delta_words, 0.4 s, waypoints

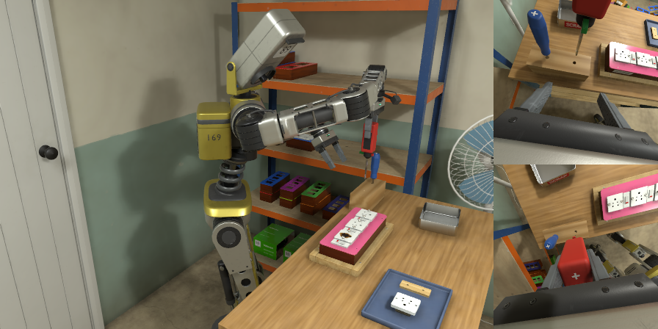R 438 419 1405, 0 100 0, -59 0 -81, 42. L 343 552 1466, 48 79 -39, -62 0 -78, 86. Base. Camera 715, 0 36 93, 100 1 0

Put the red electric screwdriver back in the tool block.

R down 50 tipaway 0 close 10 L right 0 B500500500
